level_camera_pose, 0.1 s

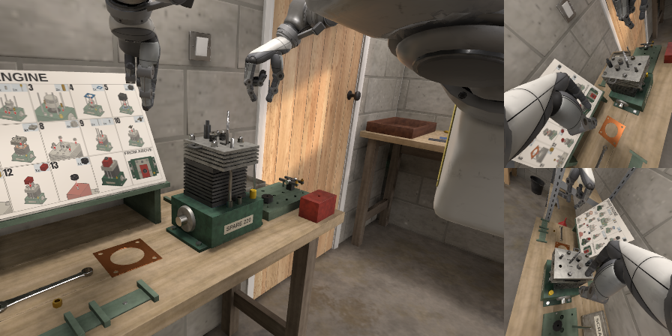R 28 69 844, 0 100 0, -96 0 -26, 12, tips 15 30 134, 17 71 135, 7 47 81, -11 44 72. L -186 70 610, 0 100 0, 20 0 -98, 11, tips 15 -31 134, 17 -70 136, 6 -47 80, -11 -43 71. Base. Camera 422, 2 29 96, 100 -6 0
R507517461500600500404500474012t500500500i500500500m500500500r500500500 L454518403500600500520500402011t500500500i500500500m500500500r500500500 B500500500

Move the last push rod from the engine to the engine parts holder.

R505518456500600500409500458012 Lt500500501
